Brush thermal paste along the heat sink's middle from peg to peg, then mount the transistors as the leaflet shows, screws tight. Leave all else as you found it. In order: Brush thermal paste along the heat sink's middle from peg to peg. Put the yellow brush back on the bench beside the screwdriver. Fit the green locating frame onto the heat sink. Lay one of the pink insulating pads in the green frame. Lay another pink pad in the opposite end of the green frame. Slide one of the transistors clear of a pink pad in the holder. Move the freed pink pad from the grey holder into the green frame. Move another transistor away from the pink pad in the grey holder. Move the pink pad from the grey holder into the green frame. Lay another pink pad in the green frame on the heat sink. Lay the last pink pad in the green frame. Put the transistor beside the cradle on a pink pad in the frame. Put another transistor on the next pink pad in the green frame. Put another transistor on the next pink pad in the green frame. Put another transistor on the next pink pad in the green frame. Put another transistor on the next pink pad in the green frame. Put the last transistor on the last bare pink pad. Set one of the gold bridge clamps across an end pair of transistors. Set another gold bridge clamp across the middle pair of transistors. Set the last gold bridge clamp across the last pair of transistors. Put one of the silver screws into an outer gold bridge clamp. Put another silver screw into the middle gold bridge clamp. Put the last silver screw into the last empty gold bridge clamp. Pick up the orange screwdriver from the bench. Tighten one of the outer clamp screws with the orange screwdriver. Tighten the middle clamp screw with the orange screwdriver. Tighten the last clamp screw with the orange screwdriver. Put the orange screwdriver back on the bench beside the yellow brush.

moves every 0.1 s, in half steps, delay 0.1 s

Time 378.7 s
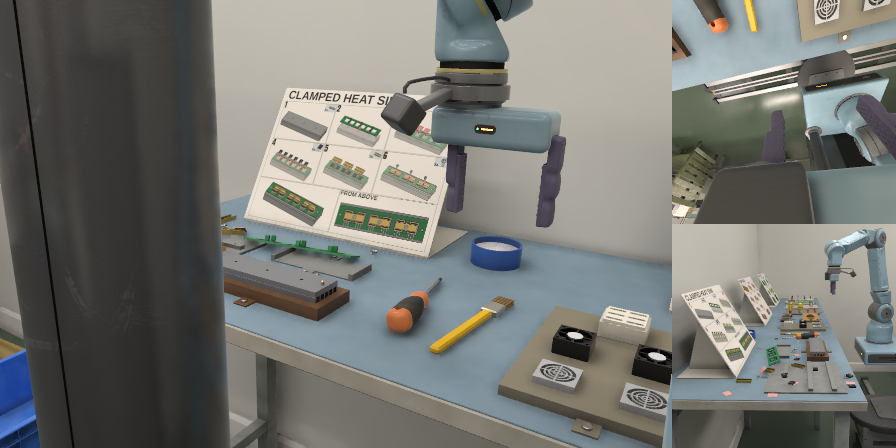C516 R528531382500600499582499443072e539463303

hold
B500502500
B500508500
B500517500
B500526501
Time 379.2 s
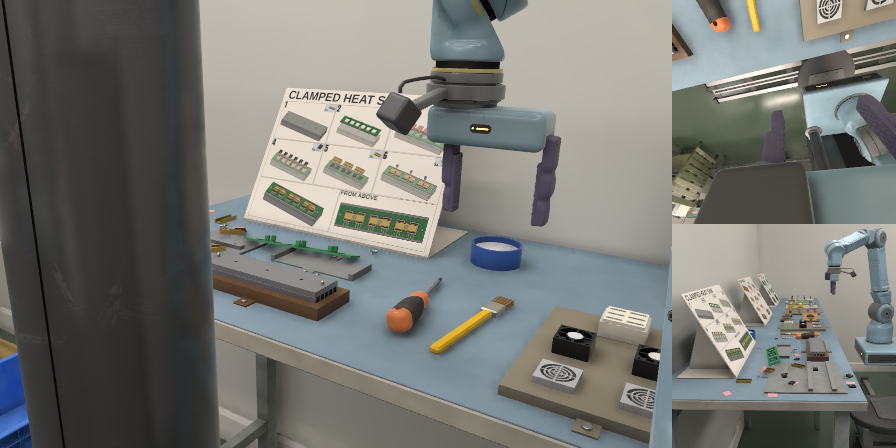C516 R525531384500600499582500443072e536462305

B500534501
B499541501
B499547501
B500552501
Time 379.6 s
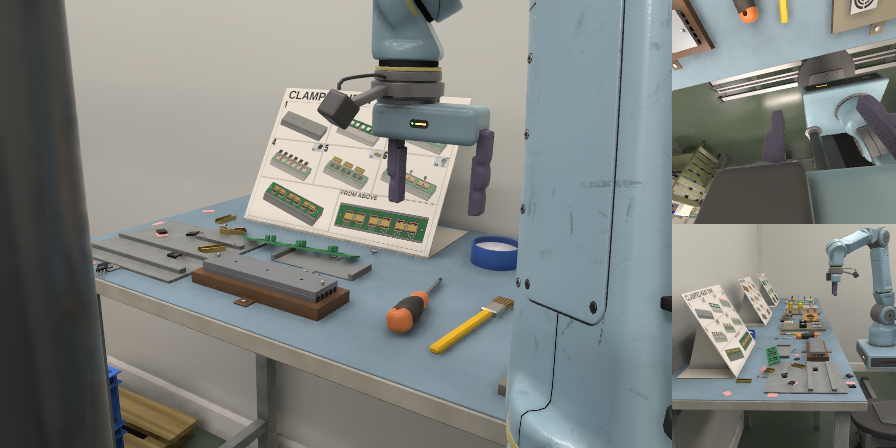C516 R510531393500600499582500443072e521462314

B500557501
B500561501
B500564501
B500566501
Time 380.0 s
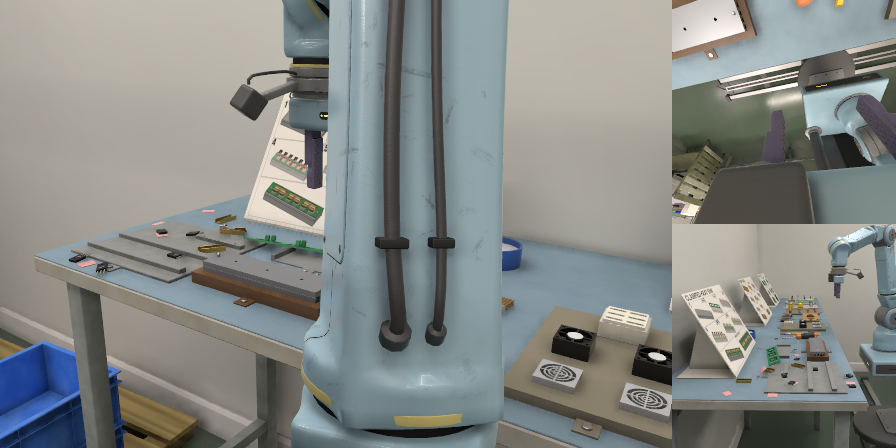C516 R488531408500600499583499444072e499463329

B500568501
B500568501
B500566502
B500563502
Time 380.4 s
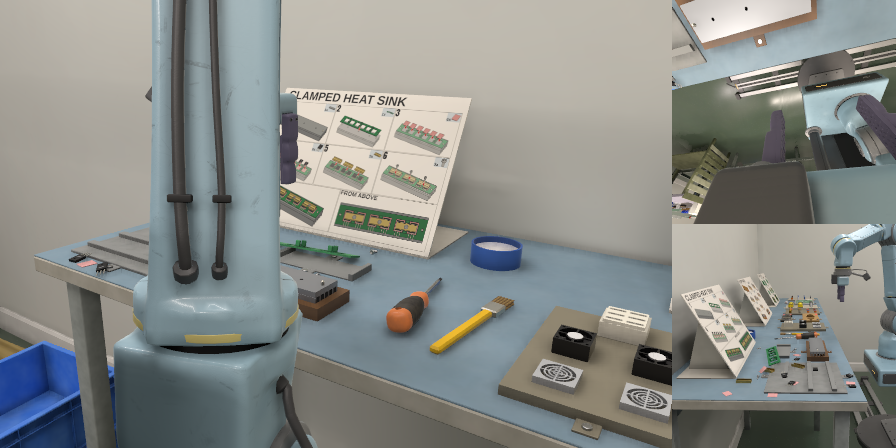C516 R463531425500600499583499444072e475463346

B500561501
B500556501
B500551501
B500545501
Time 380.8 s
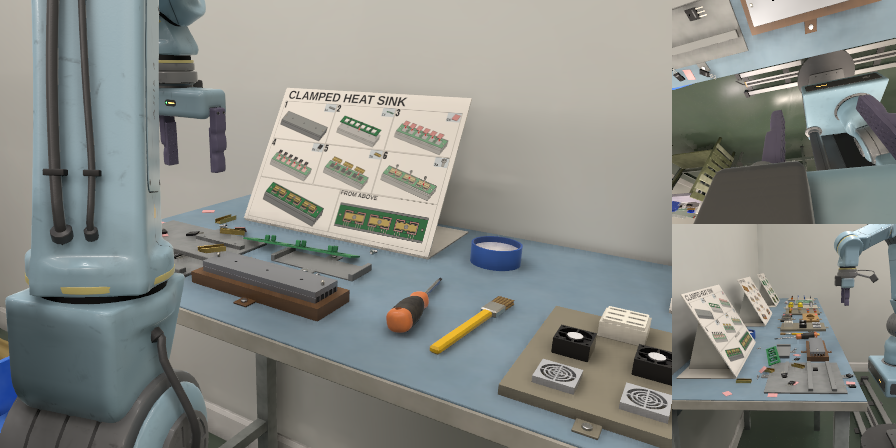C516 R442531439500600499583499444072e454463360

B500538501
B501530500
B501523500
B499515500
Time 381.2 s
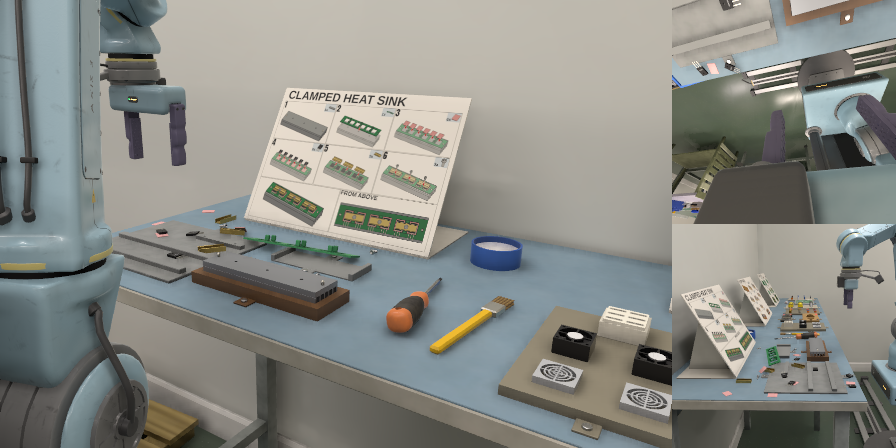C516 R430531447500600499583499444072e442463368

hold
hold
hold
hold
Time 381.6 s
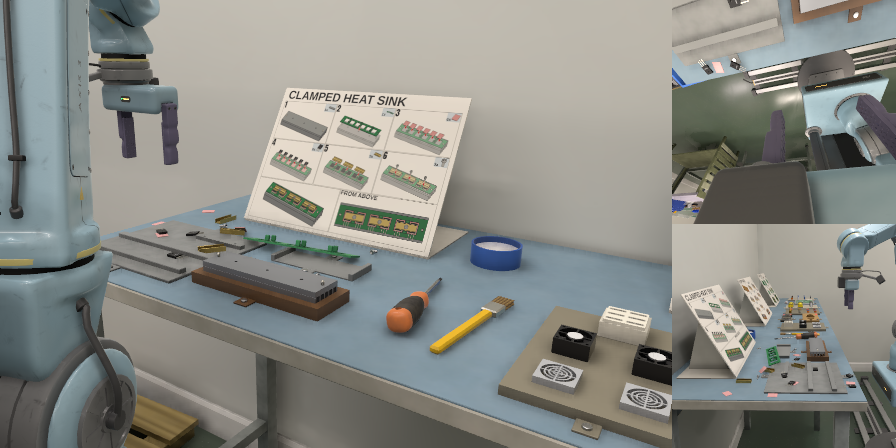C516 R429531448500600499583499444072e441463369

hold
hold
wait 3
R512504496500500500464
R528508492
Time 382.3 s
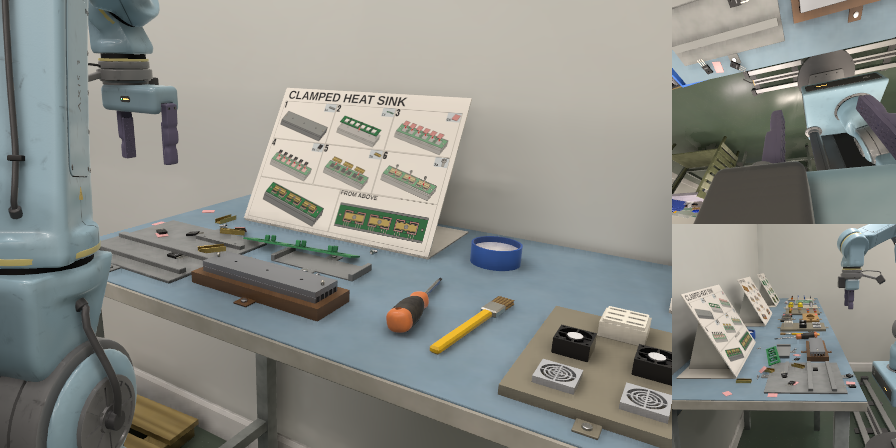C516 R429531448500600499583499444072e441462368

R552514487500502500500
R572522481500504500500
R594528478500504500500
R604530474500504500500
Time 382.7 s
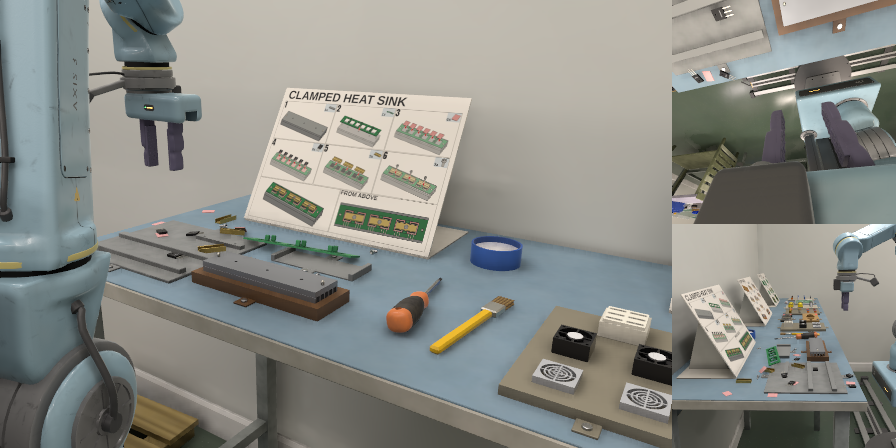C516 R442535444500600499582500443036e442462365

R610532472498504500500
R610532472498504500500
R610534472500504500500
R610532472500504498500
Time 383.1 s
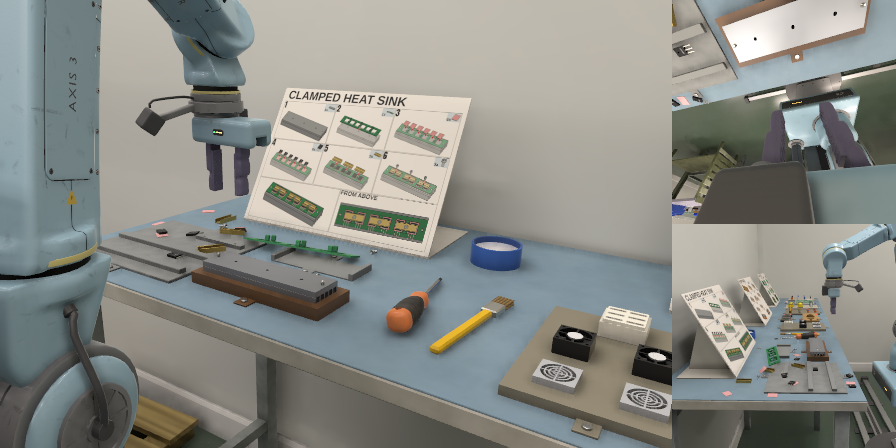C516 R463541438499600498581500441036e445462364

R610532472500504498500
R608532474500504500500
R610532472498504500500
R612532472498504498500
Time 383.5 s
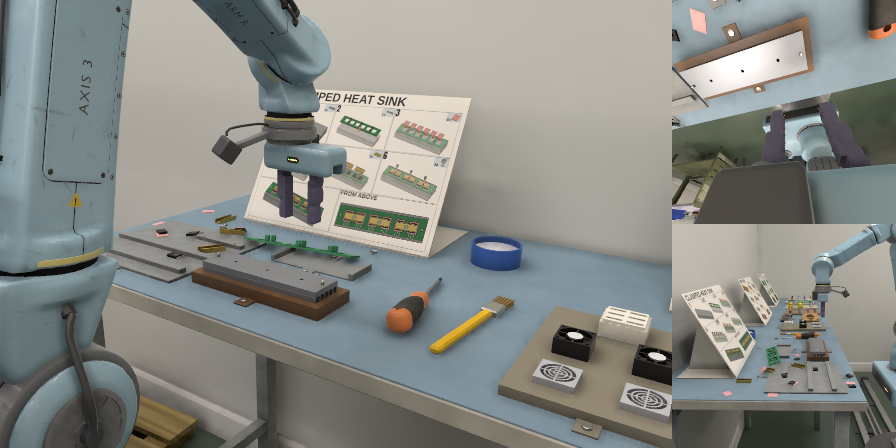C516 R490549431499600499579500438036e453463369

R610532472500504498500
R608532472500506500500
R608532472
R608532472498504498500
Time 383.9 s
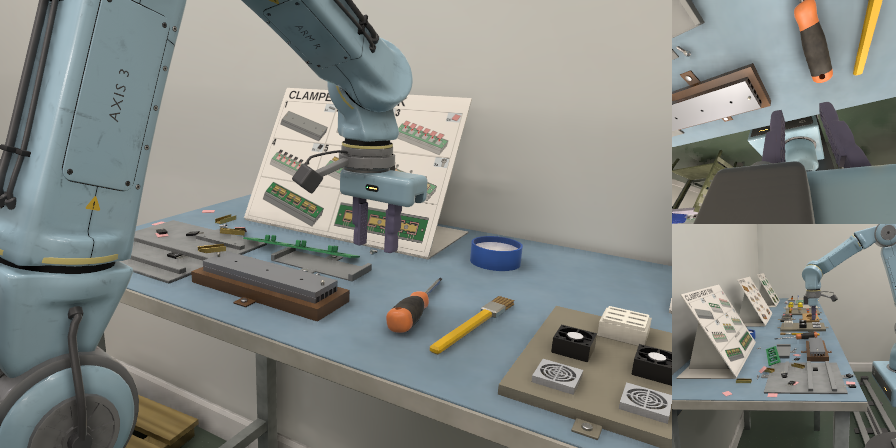C516 R514557424498600498577500436036e466467375

R600530474498504498500
R590526478500504500500
R566520483
R542516489
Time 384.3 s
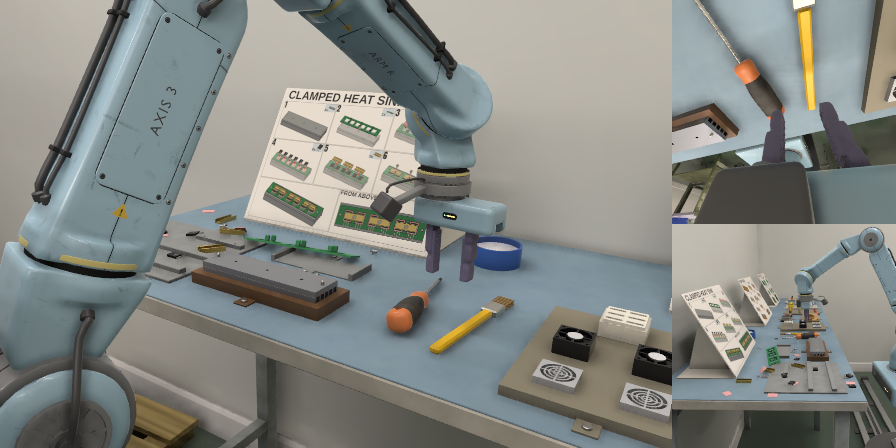C516 R535563419498600498575500434036e478472378

R520512496500502498500
R506510500
R500506502
R500506500
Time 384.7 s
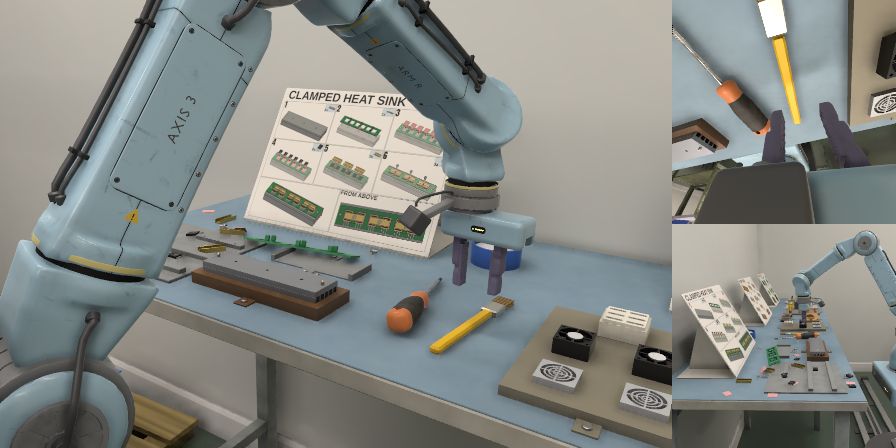C516 R539565418499600498574499433036e480474379

hold
hold
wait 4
R500504500502500498490
R502510502506500494500
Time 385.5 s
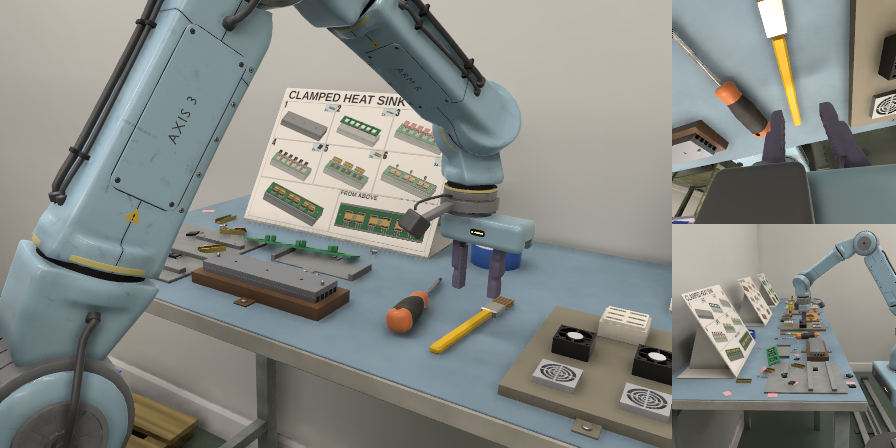C516 R539566418499600498574499433036e480474379

R504518504514498488500
R504526506520498484500
R504532506524500480500
R506536506524500478500
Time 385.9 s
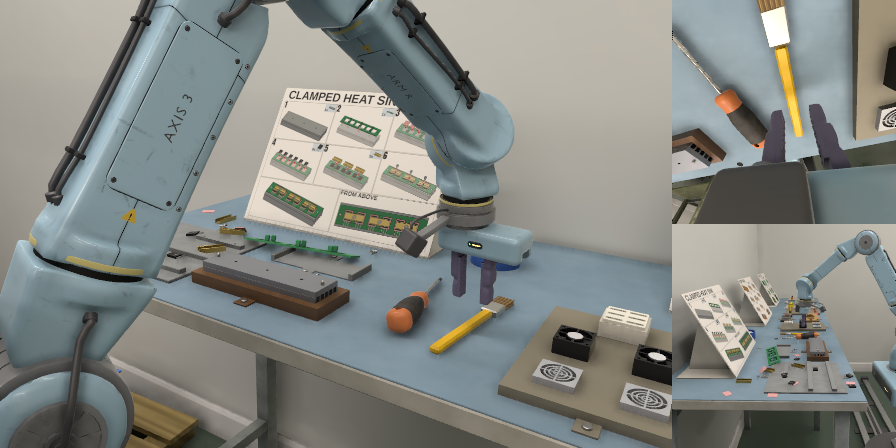C516 R539571419509599509575500434026e479472376

R506530506520498482500
R506524506514498488500
R506520504508500494500
R504520504
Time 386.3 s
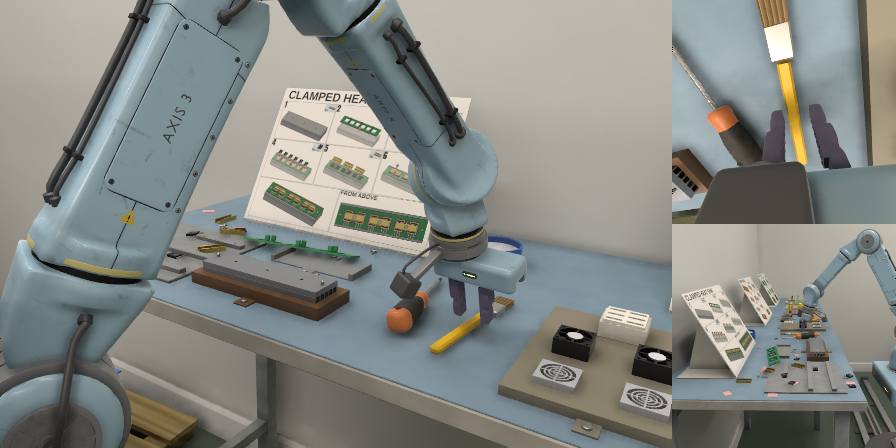C516 R540577420520596522576500434026e481473375

R502514502
R500508502
hold
hold
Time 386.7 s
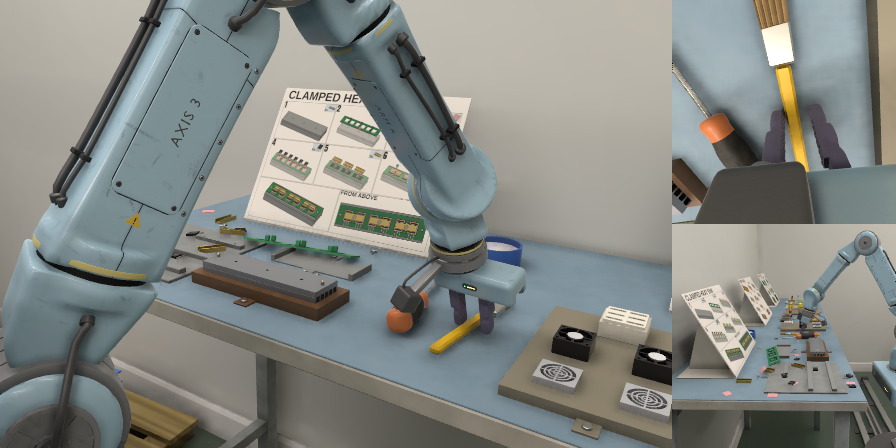C516 R541580421520595523575500434026e482474375

R500500500500500498481
hold
hold
hold
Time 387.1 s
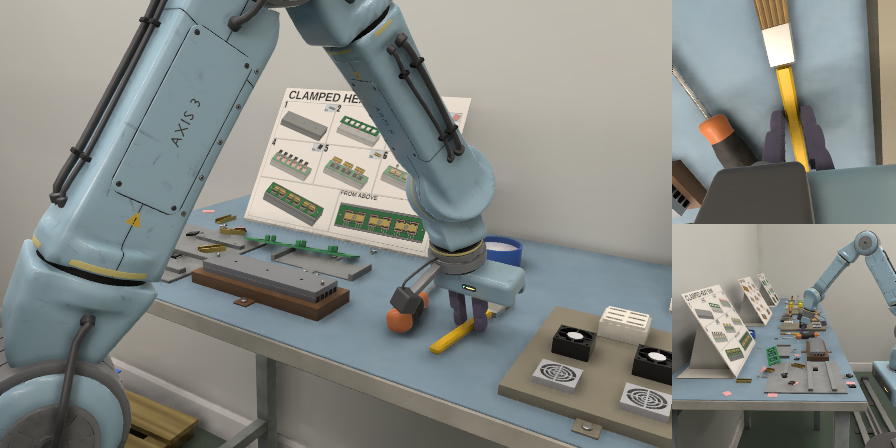C516 R541580421521595523575499434014e482473376

hold
hold
hold
hold
R500490500
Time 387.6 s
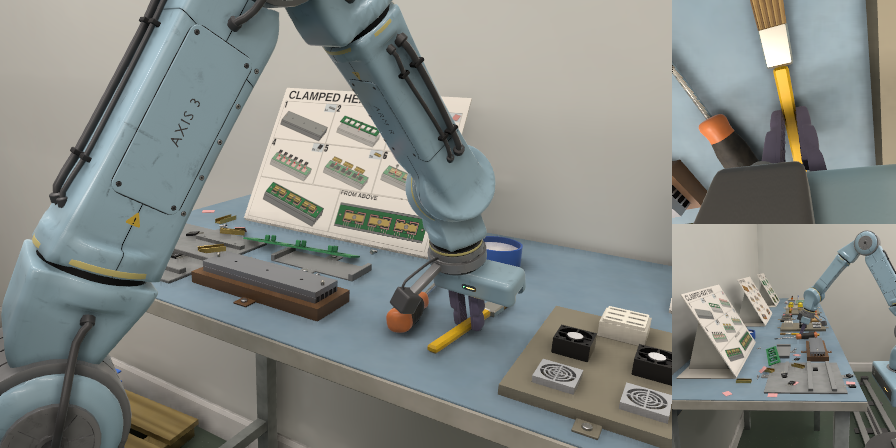C516 R541580421521595523575500434013e482473376

R500476500
R500464502
R500462508498500502500
R506466524494498506500
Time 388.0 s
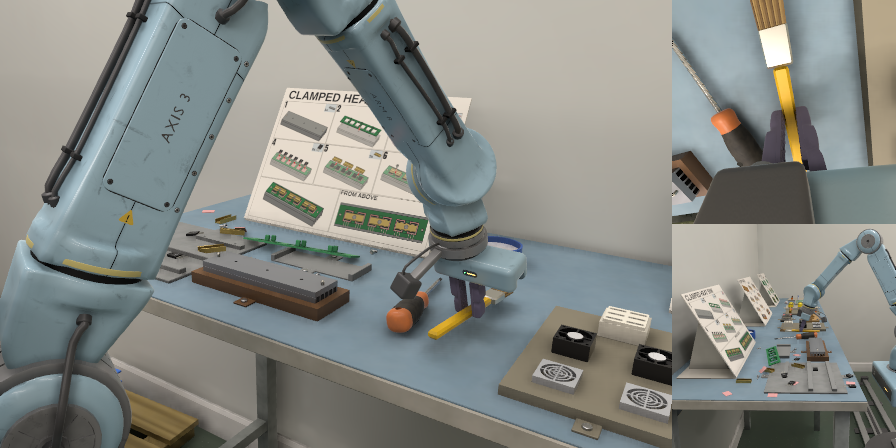C516 R541573421520595522575500434013e479472374

R511474544490496510500
R519474566486496512500
R523468580482494514500
R525466586480494516500
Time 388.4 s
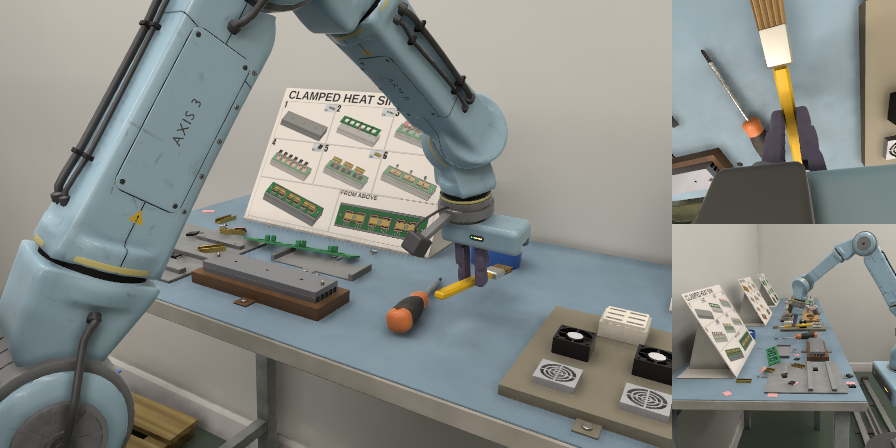C516 R545566434511599513578500437013e482476384

R525470584482494516500
R521472578484494514500
R519474570484494512500
R519474564486496512500
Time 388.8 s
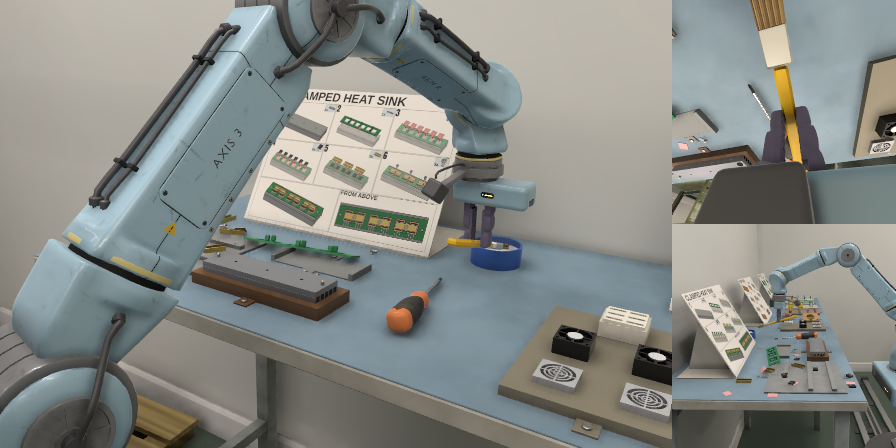C516 R550560451500600500580500440013e491489398

R517480556488496510500
R513484546488496508500
R511484542490496508500
R509488538492496506500
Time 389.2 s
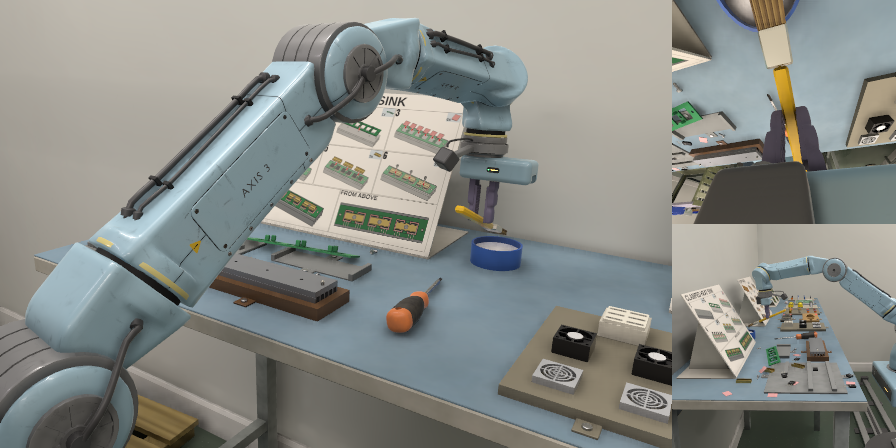C516 R554556462494599491582500443013e498504410

R508494528494498506500
R504500518496500504500
R502508510
R500506502
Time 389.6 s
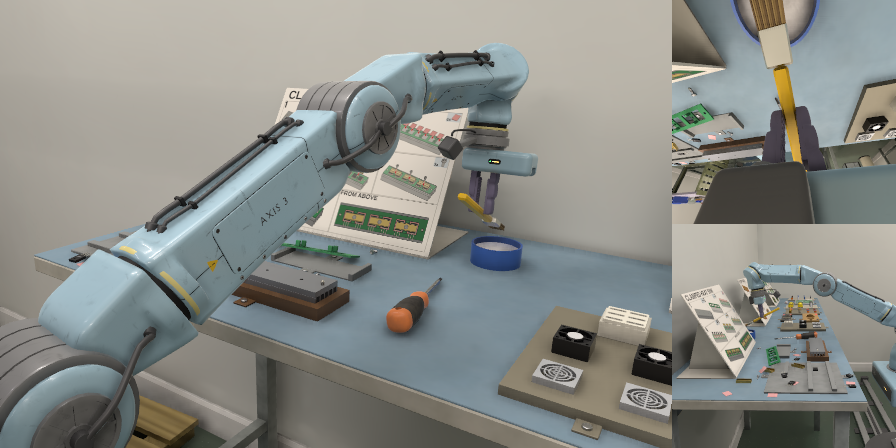C516 R555555466491599487582500443013e501515416

R502506498
hold
R500500500
hold
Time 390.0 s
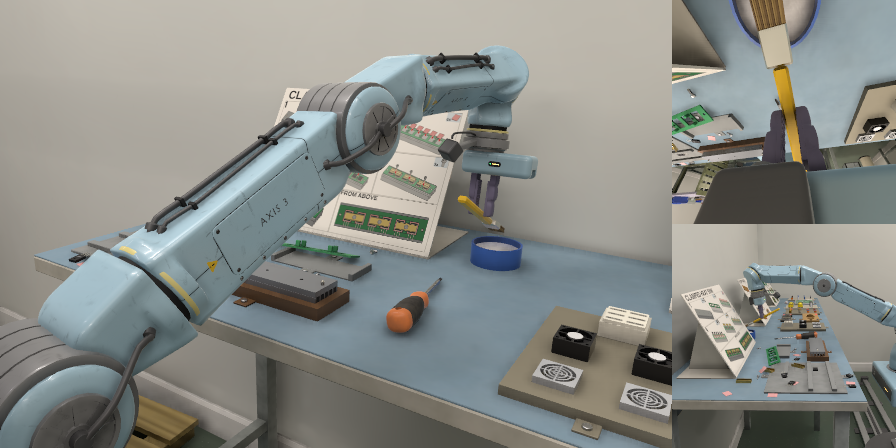C516 R555556466491599488582500443013e501515416

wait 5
R500504500
R502508500
R504516498
R504522498
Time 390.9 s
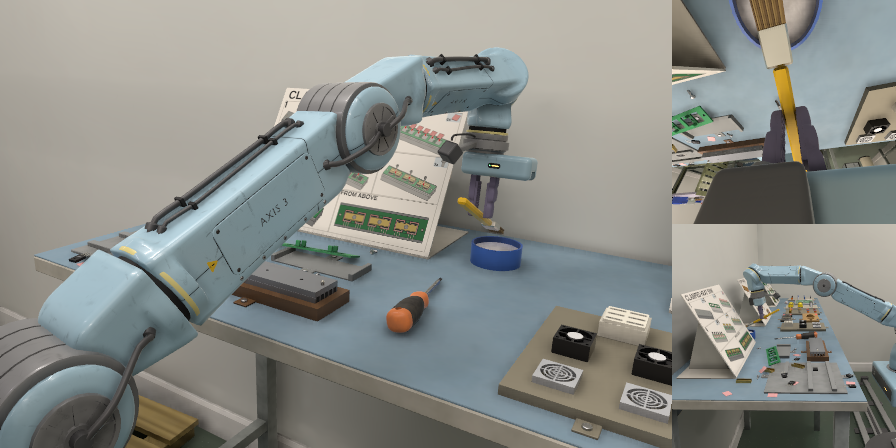C516 R555557466491599488582500443013e502515416

R504524500
R504524500
R504518498
R502510498
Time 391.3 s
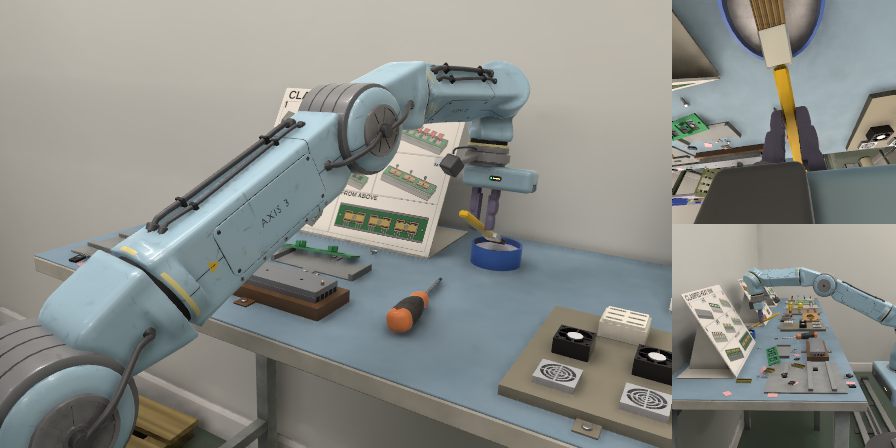C516 R556563466491599487582500443013e502515415

hold
R500504500
hold
hold
R500492500
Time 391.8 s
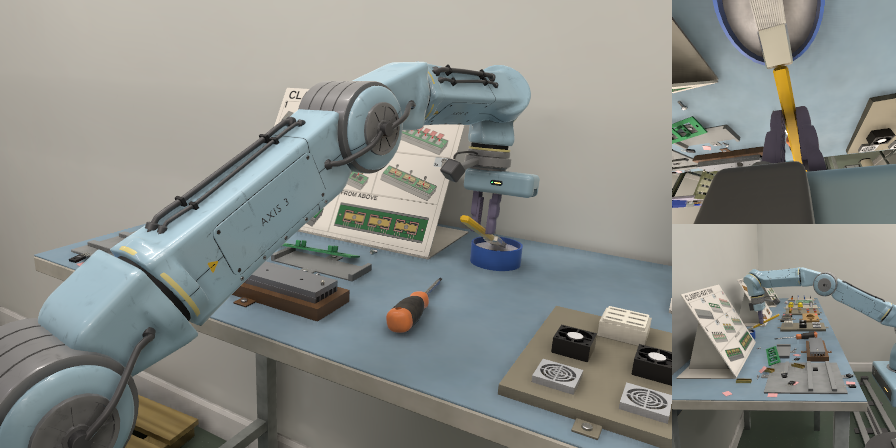C516 R556563466492599488582500443013e502515415

R498480500
R494466498500496500500
R486462496498492500500
R466472493494484502500
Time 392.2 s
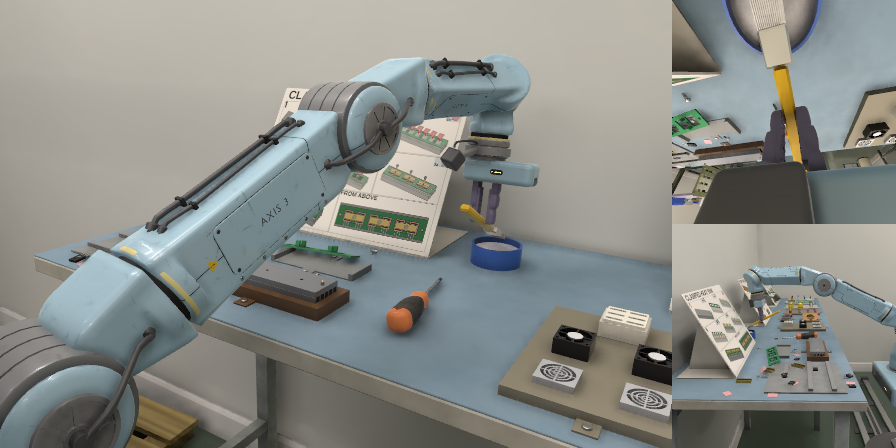C516 R555557466492599487584500445013e501514415

R444486489490474506500
R420488483486462506500
R402488480484452506500
R392486478482448504500
